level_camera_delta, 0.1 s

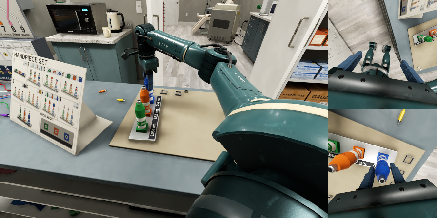R -69 332 611, 0 100 0, -40 0 92, 44. L -241 54 129, 0 100 0, 68 0 73, 110. Base. Head -47 38. Camera 455, 0 62 79, 100 0 0

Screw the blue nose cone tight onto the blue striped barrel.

R500500500500445500500 B500500500
